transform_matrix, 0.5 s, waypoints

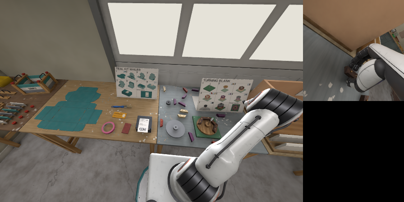R 425 -572 26, -20 7 -98, -20 -98 -3, 33, tips 21 39 176, 33 94 178, 9 94 178, -14 57 94, -31 56 84. Base. Camera 19 161 799, 65 6 -76, 9 -100 0
matrix: 0.960 -0.196 -0.202 0.425 -0.186 -0.980 0.070 -0.572 -0.212 -0.030 -0.977 0.026; gripper: 0.033; thumb: 0.021 0.039 0.176; index: 0.033 0.094 0.178; middle: 0.009 0.094 0.178; ring: -0.014 0.057 0.094; little: -0.031 0.056 0.084
base: 0.000 0.000 0.000

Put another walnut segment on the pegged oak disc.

matrix: 0.960 -0.196 -0.200 0.425 -0.185 -0.980 0.068 -0.572 -0.210 -0.028 -0.977 0.023; gripper: 0.022; thumb: 0.021 0.044 0.176; index: 0.034 0.089 0.178; middle: 0.009 0.090 0.178; ring: -0.014 0.058 0.093; little: -0.030 0.056 0.085
